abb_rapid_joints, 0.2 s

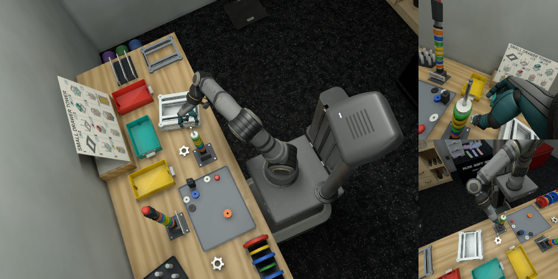R joints 30 24 -46 100 62 77 -78, 329 -310 1033, 7 40 -91, 98 -19 0, 29, tips 13 11 105, 12 68 105, 5 37 61. Torso joints 556. Base. Camera 290 330 2268, -1 -40 -92, -91 38 -16
MoveAbsJ [30.4,23.9,-45.8,99.8,62.3,77.4,-77.9], vmax, fine, tool0;
g_MoveTo 29.1;
Set_thumb [13.0,10.7,104.7];
Set_index [12.5,67.9,105.4];
Set_middle [5.5,36.7,61.4];
Set_torso [555.8];
Set_base [0.0,0.0,0.0];

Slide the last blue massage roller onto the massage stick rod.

MoveAbsJ [31.6,29.6,-41.2,90.9,61.0,85.5,-82.5], vmax, fine, tool0;
g_MoveTo 29.8;
Set_thumb [13.1,10.3,104.6];
Set_index [12.5,68.2,105.4];
Set_middle [5.5,36.8,61.6];
Set_base [0.2,0.1,0.0];
